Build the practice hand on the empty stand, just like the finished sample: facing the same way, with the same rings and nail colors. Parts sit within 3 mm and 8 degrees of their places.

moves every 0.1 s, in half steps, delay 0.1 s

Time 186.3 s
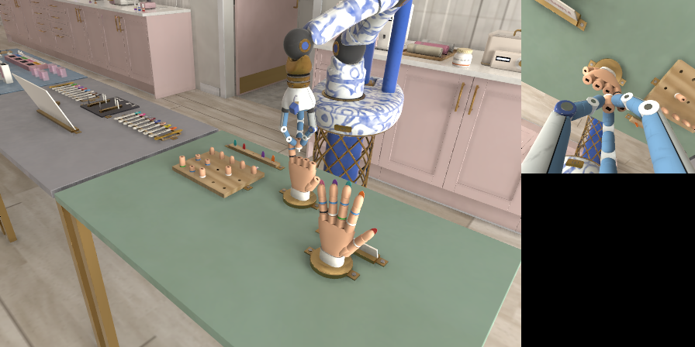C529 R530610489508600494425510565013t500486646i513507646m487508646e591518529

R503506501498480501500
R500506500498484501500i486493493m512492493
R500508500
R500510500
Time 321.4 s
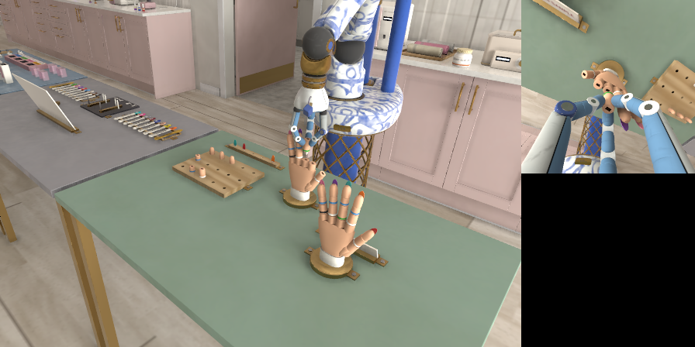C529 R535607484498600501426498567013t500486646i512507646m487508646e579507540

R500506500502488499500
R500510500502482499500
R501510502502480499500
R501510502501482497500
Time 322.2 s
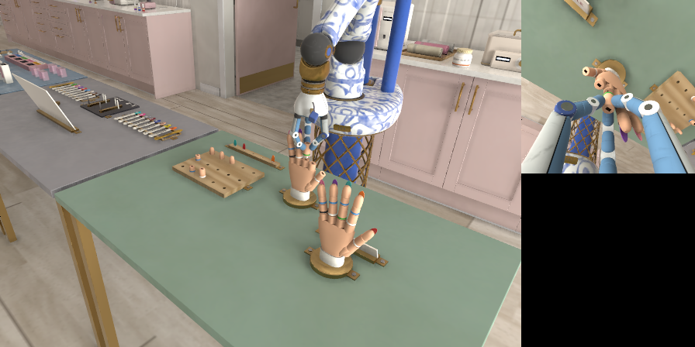C529 R535611484500600502416499554013t500486646i512507646m487508646e577508538

R500504500
R500506500
R498506501
R498506501t499511495m516492491
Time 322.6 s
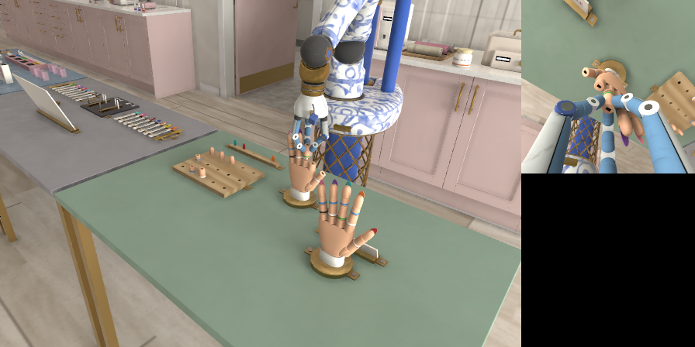C529 R535612484500600502416499555013t500486646i512507646m487508646e577509538

R500506500
R499506498
R497506499
R498506501
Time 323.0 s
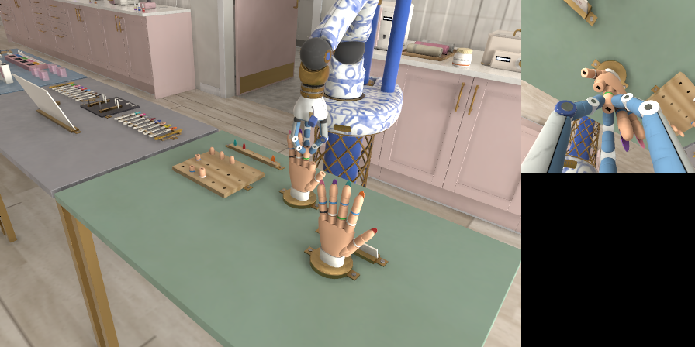C529 R535613484500600502416499555013t500486646i512507646m487508646e577509537

hold
hold
hold
Rt499509496i490495495m513493493
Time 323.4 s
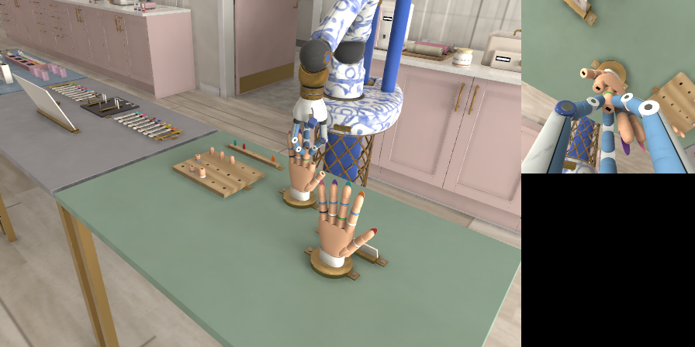C529 R535614484500600502416499555014t500486647i513507646m486508647e577510537

Rt500503499i496498499m505497498
Rt500499500i501500500m499500500
Rt500499500i501501500m499501500
Rt500498500i502501500m499501500
Rm499501500
Rt500497500i503502500m497502500
Ri502501499
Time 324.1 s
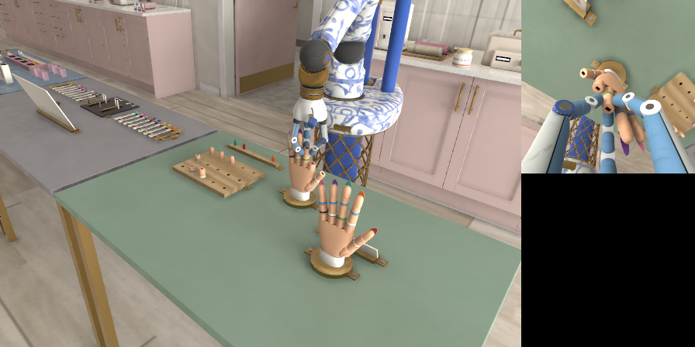C529 R535614484500600502416499555019t500483647i515509646m484509647e577510537

Rt500497500i502501500m499501500
hold
Ri501501501
R500490500
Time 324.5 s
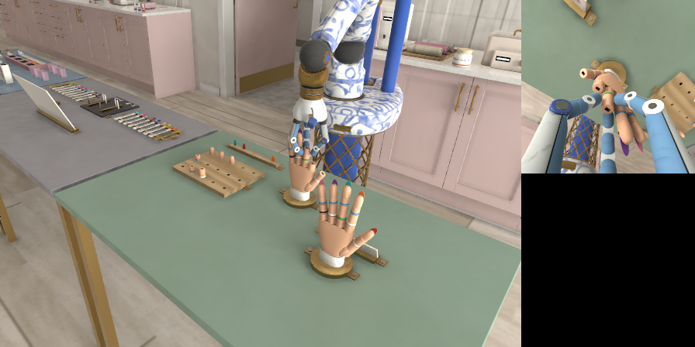C529 R535614484500600502416499555024t500480647i517510646m483510647e577510537

R502478499
R501460497i501500500
R501442497
R499428498
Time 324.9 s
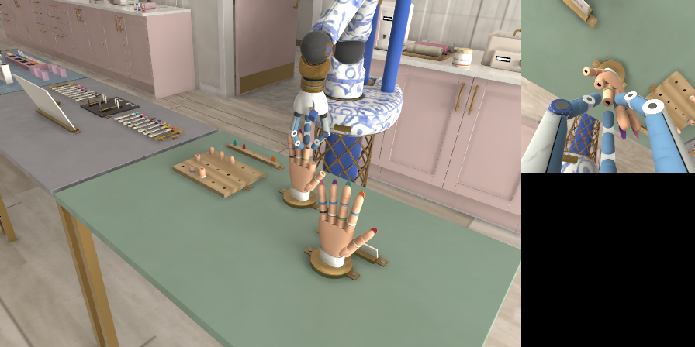C529 R535603484500600502416499555024t500480647i518510647m483510647e577507540

R496426500t500499500i501501500m499500500
R486442509
R471464518500502500500
R453492530500504500500
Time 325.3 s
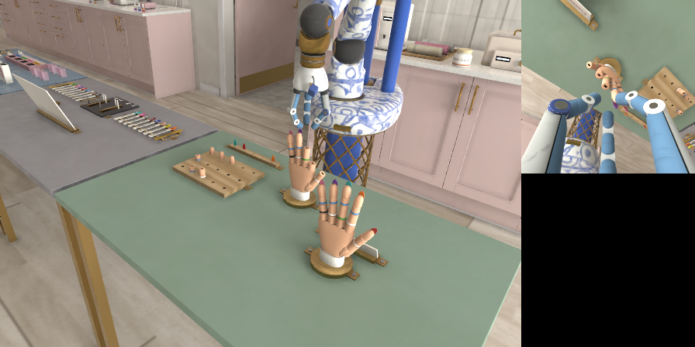C529 R530593487500600502417499555026t500479647i518511647m482510647e577503545

R436512541500504500500
R425530550500504500500e472506494
R421540555500504500500
R419546556500504500500
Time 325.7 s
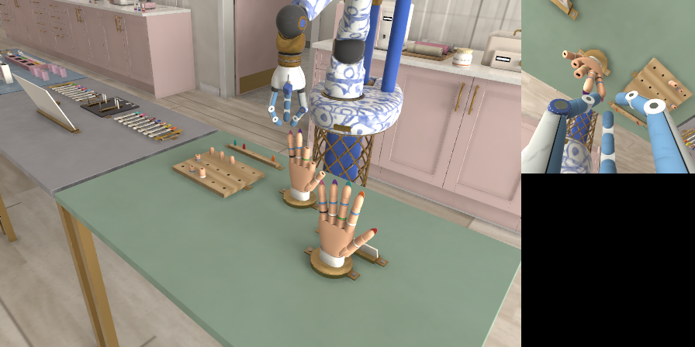C529 R516599496500600502418499558026t500479647i518511647m482510647e570503545

R419548556500504500500
R418546557498504501500
R419546556499504503500
R419546556499506503500
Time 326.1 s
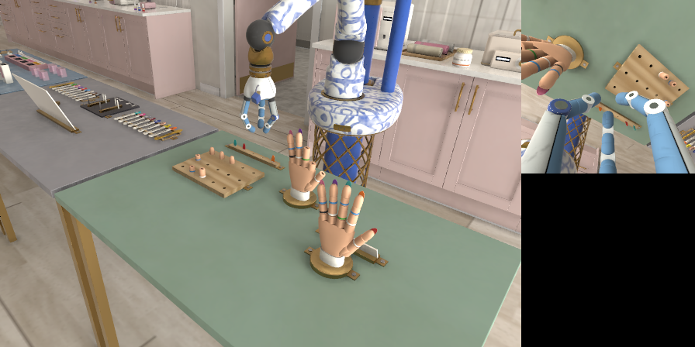C529 R496610510500600501421499561026t500479647i518511647m482510647e559508543

R419548556
R419548556498504501500
R419546556498504501500
R419546556498504501500
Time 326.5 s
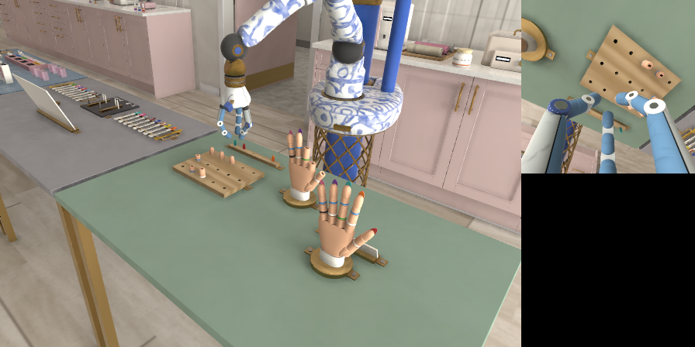C529 R480620520500600501422500563026t500479647i518511647m482510647e544515543

R419548556498504501500
R421548555498504501500
R423548554498504501500
R428544551499504503500
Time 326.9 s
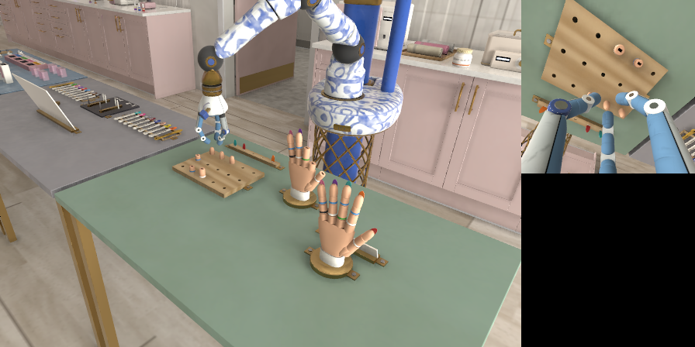C529 R462630532500600500424500565026t500479647i519511647m482510647e529525545

R435542546499504503500
R449536535
R466530524500502500500
R483522511
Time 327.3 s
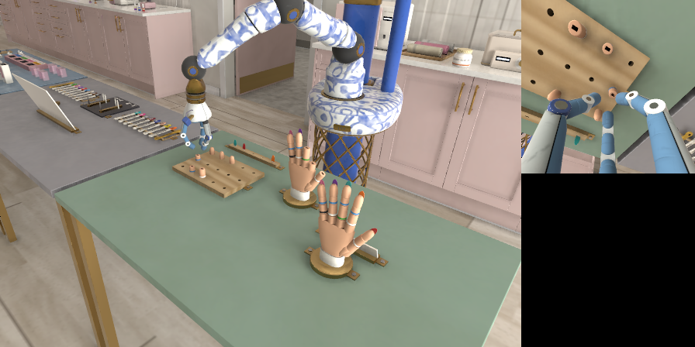C529 R451638540500600500426500567026t500479647i519511647m482510647e519534549

R495516503
R500510500
R500504500
hold
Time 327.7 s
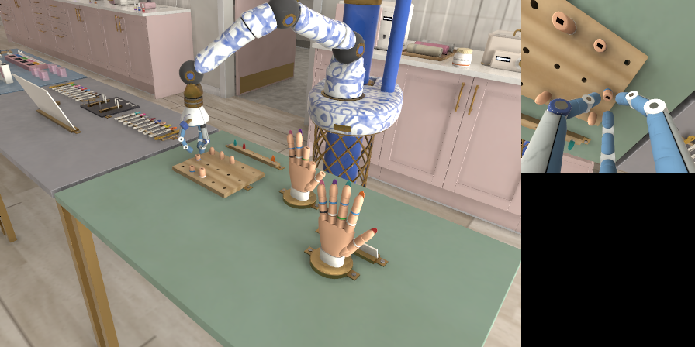C529 R450641540500600500426500567026t500479647i519511647m482510647e518536549

hold
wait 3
R500504500
R500512500
R500524500498502501500
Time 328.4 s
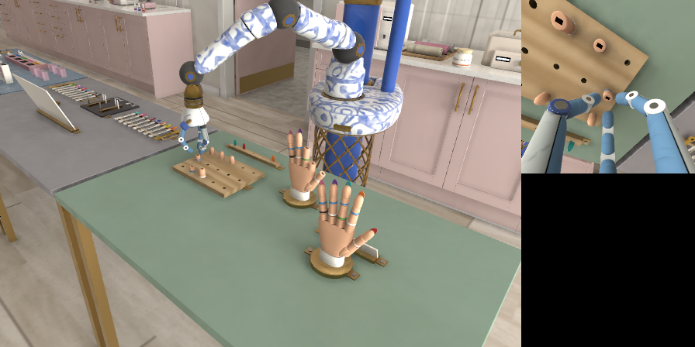C529 R450642540500600500426500567026t500479647i519511647m482510647e518537549

R502530499
R503526501
R500516500
R498508501
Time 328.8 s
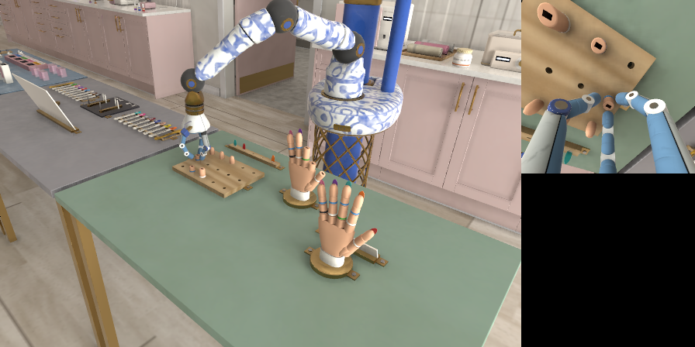C529 R450648540499600499426500568026t500479647i519511647m482510647e516540549

hold
hold
Rt500504500i498499500m503498500
Rt500506500i496497500m505497500
Rt500506500m505497500
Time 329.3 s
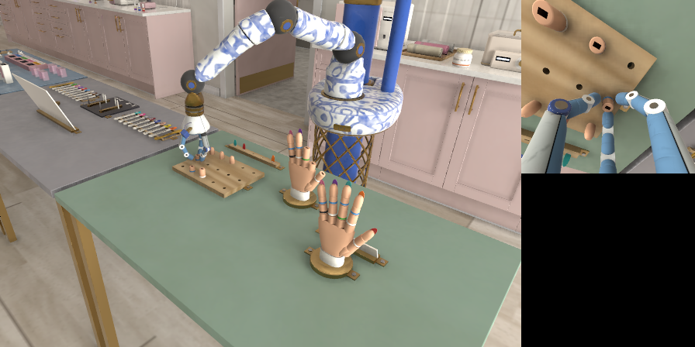C529 R450648540499600499426500568023t500481647i518510647m483510647e516540549

Rt500506500i496497500m505497500
Rt500506500i495498500m505497500
Rt500501499i495498500m501499499
Rt500505497i495497497m506497496
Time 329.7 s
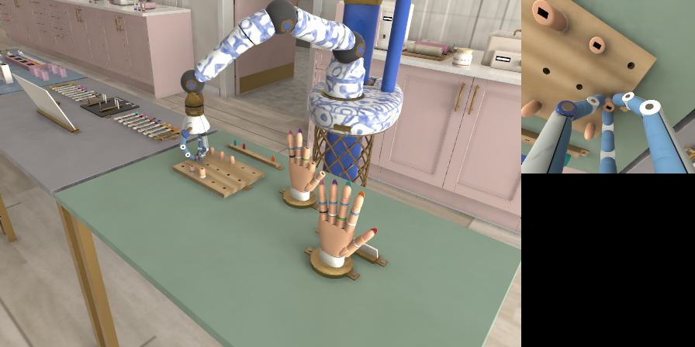C529 R450648540499600499426500568014t500486648i514508648m487507648e516540549

Rt500511494i488493492m514492491
Rt500513494i486492491m517491491
Rm516492491
hold
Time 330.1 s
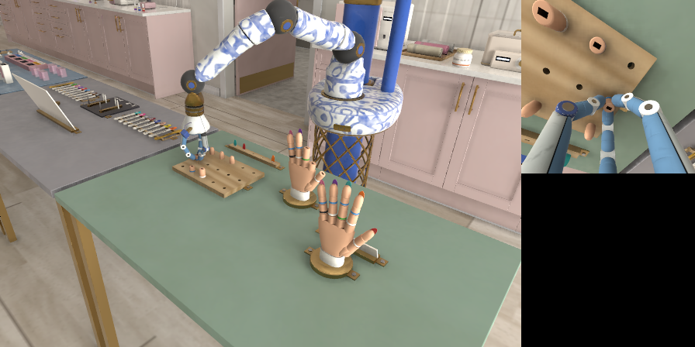C529 R450648540499600499426500568011t500487646i513507646m488507647e516540549

hold
R500492500
R502482499
R505474497
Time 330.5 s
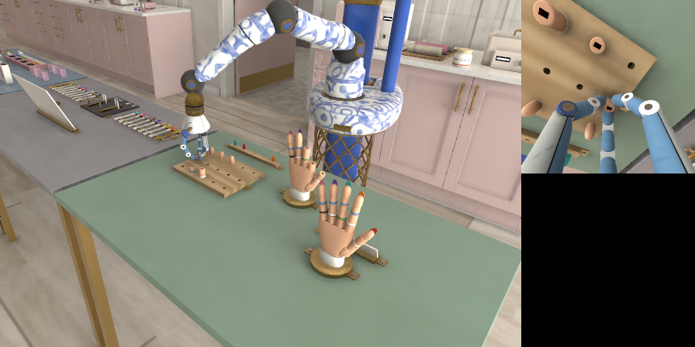C529 R450647540499600499426500568011t500488646i513507646m488507647e517539549

R512468492
R527462483
R543456470
R556450462e556454476
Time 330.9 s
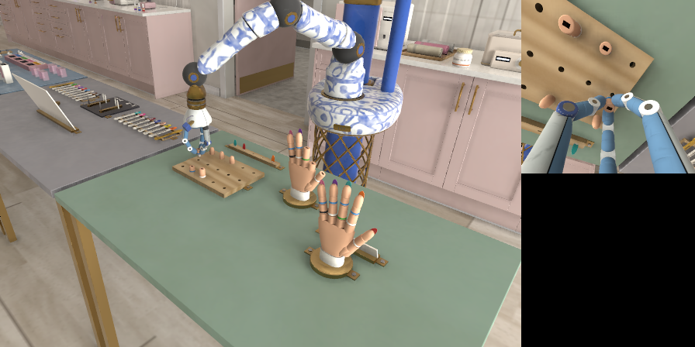C529 R454639537499600499426500568011t500488646i514506646m488507647e523531547

R565446456i483494491m516491491e565450475
R569444452t500511494i480493489m519490489e566448481
R570444450503500501500t500512493i479492487m521490487e567450486
R573446451t500513492i478491486m522490486e567456490
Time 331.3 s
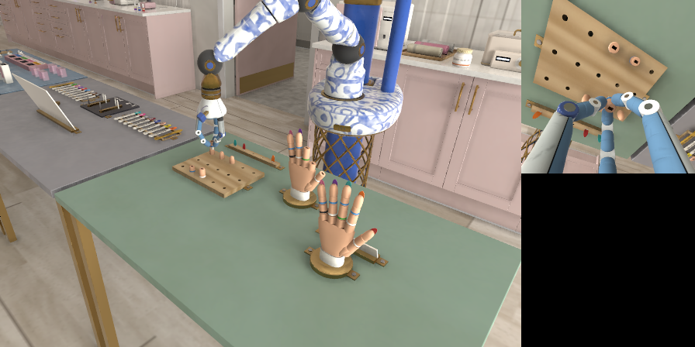C529 R471626526498600499426499568010t500490646i513507646m487505646e537520543

R573448451t500513493m523491486
R570448450t500512493i479491487
R572448449
R573448451
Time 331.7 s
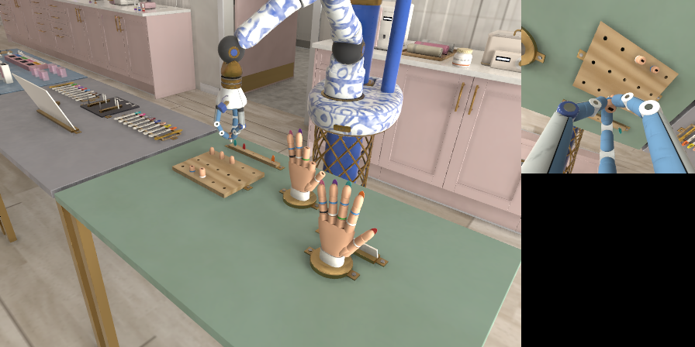C529 R485616517498600500426499568010t500490645i513507646m487505646e552511543

R573448451m523492487
R570448450
R572448449500500500500
R572448449t500511494m524493486
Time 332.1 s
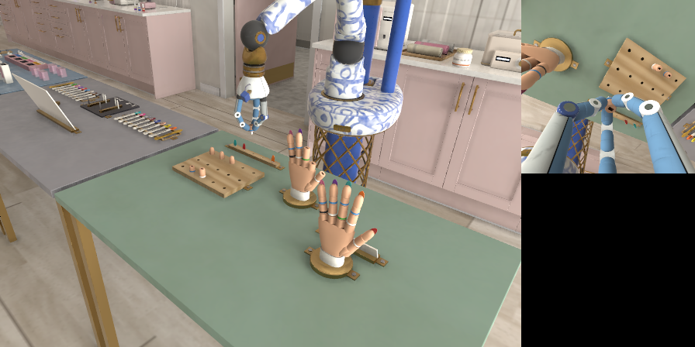C529 R501605507498600500426499568010t500490645i513507646m487506647e564505545

R575448450
R575454450502500499500
R575458447
R574470448
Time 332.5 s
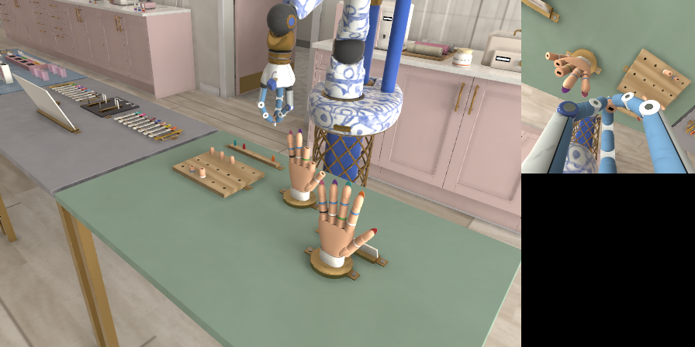C529 R518594496498600500426498568010t500490645i514507646m488506647e574501547

R572482452500500500500i478492487
R560502460
R546524471
R526540481500500500500
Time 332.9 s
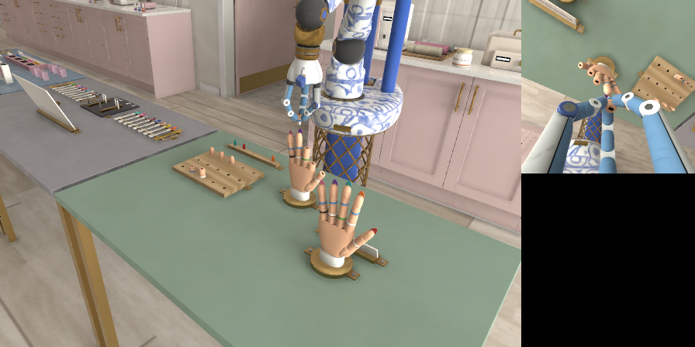C529 R533593485497600501426498568010t500490645i514507646m488506647e580503545

R514546491
R507538496t500510495i477492487m524493486
R502526499
R498512501
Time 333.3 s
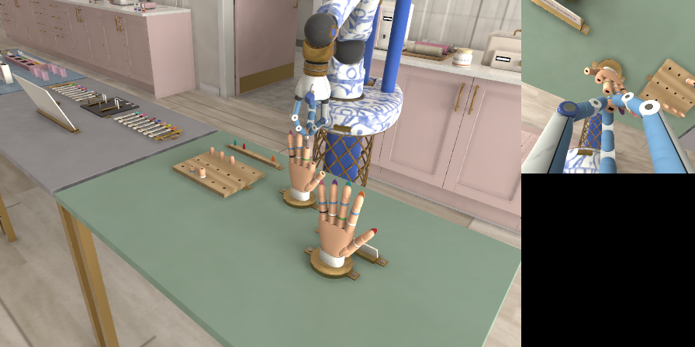C529 R535601484497600501426498568010t500490645i513508646m488506647e580505542

hold
hold
R500500500
Rt500509495i477492486m525494485
hold
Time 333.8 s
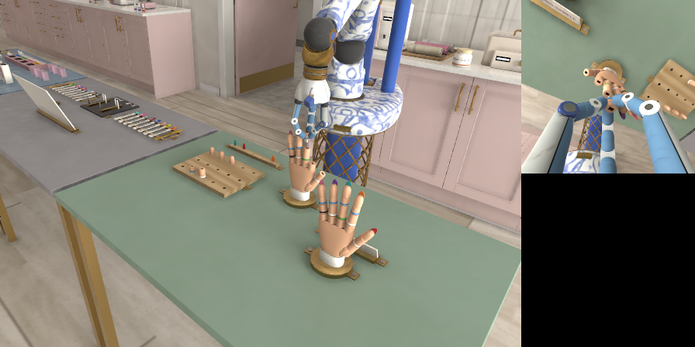C529 R535602484497600501426498568010t500490645i514508646m488507647e580505542

hold
R503500501503498501500
R504504500507494503500
R506506498509492506500
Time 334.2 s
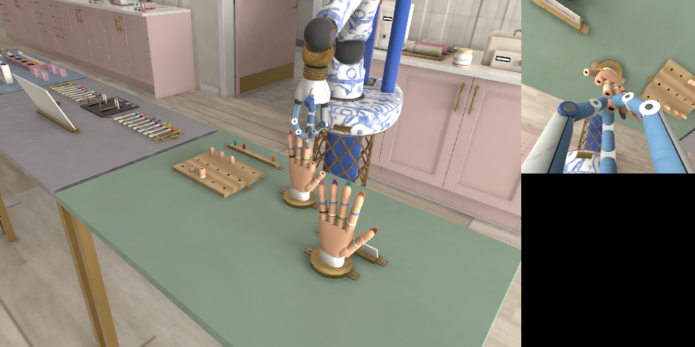C529 R535602484496600503425495566010t500491645i514508646m488507647e581506541

R506506498509492506500
R504508500507494503500t500508496i476492486
R503510501
R500510500
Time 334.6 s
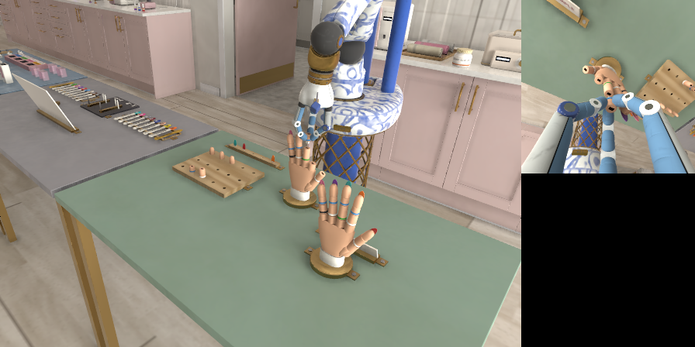C529 R536604484493600507423490563010t500490645i514508646m488507647e582508539

R500508500
R500506500
R500506500
R498506501
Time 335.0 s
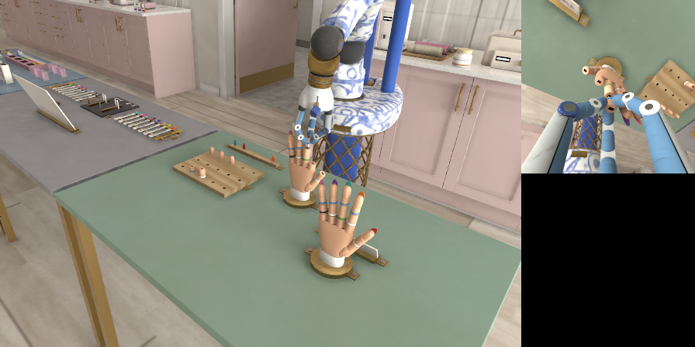C529 R536606484493600507423490563010t500490645i514508646m488507647e582508538

R498506501t500507497m525494485
R500506500
R500506500i475493485
R498506501
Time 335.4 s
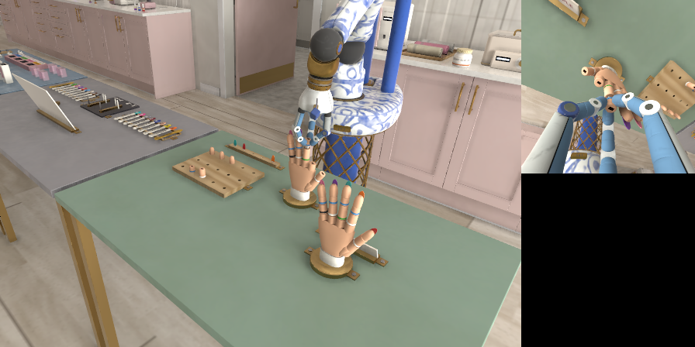C529 R536607484493600507423490563010t500490646i514508646m488507647e582509538

R498506501
R500506500
R500506500m526494485
R500504500t500506497
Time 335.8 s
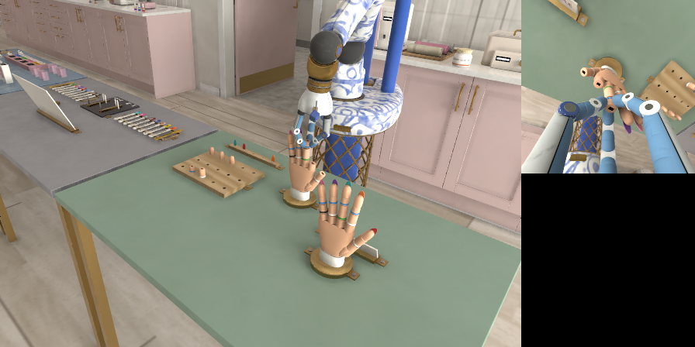C529 R536609484493600507423490563010t500490646i514508646m488507647e582510537

hold
hold
hold
hold
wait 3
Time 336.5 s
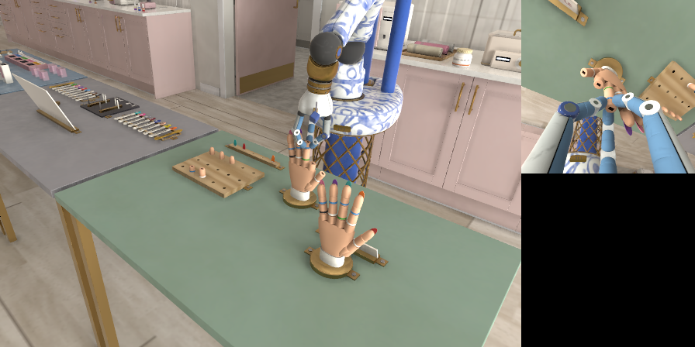C529 R536609484493600507423490563010t500490646i514508646m488507647e582510537

Rt500503499i486495493m514495493
Rt500501500i498500500m502500500
Rt500499500i501500500m499501500
Rt500498500i501501500
Ri501501499m499501499
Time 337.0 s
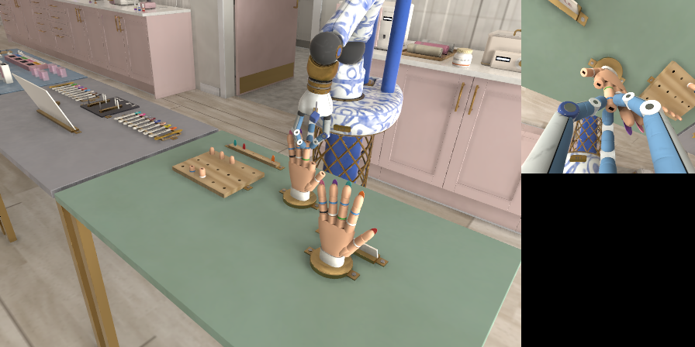C529 R536609484493600507423490563014t500489646i516509647m486508647e582510537

Rt500497499i502501499m499501499
Rt500493500i505503500m496503500
Rt500493500m496503500
Ri502502500m498502500
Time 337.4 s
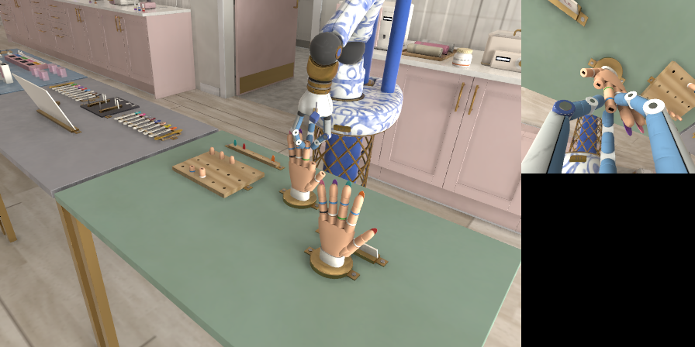C529 R536609484493600507423490563024t500482646i519511646m483510647e582510537

Rt500497500i499500500
R500496500i498499500
R500486500
R502472499
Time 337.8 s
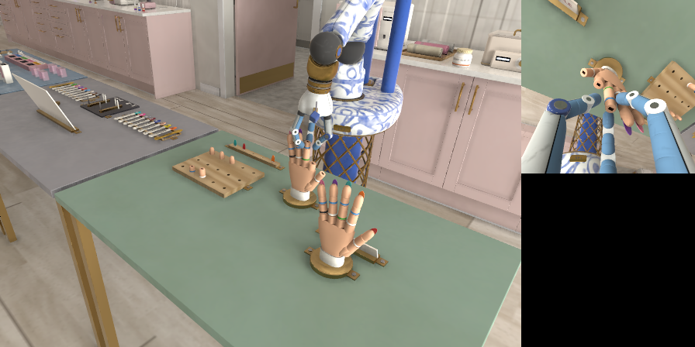C529 R536607484493600507423490563025t500480646i518511646m482511647e582509538

R502452499
R498440504500498500500
R491440515500496500500
R482454531500494500500t500504501i496498500m504497500
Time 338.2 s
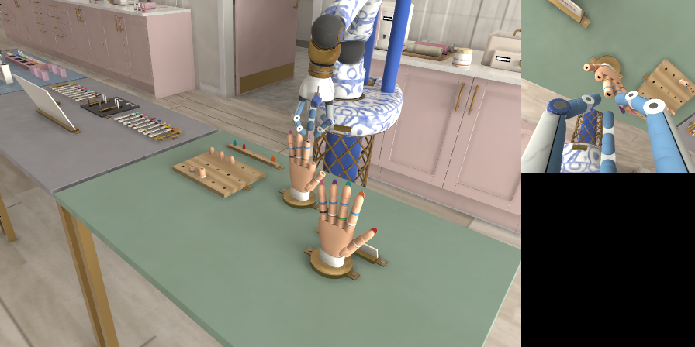C529 R535595486493600507421490561025t500480646i518510646m482511647e582505543

R470476550499492498500
R457496567499490498500t500504500i496498500m504497500
R451516579501488497500t500504498i495497498m505497498
R448532585501488497500t500502500i499499500m501499500e478484526
